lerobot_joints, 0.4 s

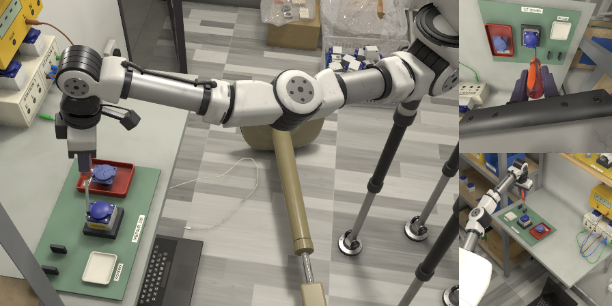R joints -16 98 66 32 -72 -99 -7, 969 2 261, 17 -2 -98, 14 99 0, 22. Torso joints 679. Base. Camera 883 662 1066, -18 -59 -79, -96 29 0
{"j1.pos": -15.7, "j2.pos": 97.8, "j3.pos": 66.0, "j4.pos": 32.3, "j5.pos": -72.2, "j6.pos": -99.3, "j7.pos": -7.1, "grip.pos": 20, "t1.pos": 678.7, "forward.pos": 0.0, "left.pos": 0.0, "turn_left.pos": 0.0}

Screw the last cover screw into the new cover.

{"j1.pos": -16.1, "j2.pos": 97.4, "j3.pos": 64.4, "j4.pos": 33.2, "j5.pos": -70.7, "j6.pos": -100.0, "j7.pos": -59.3, "grip.pos": 0, "t1.pos": 677.7, "forward.pos": 0.0, "left.pos": 0.0, "turn_left.pos": 0.0}
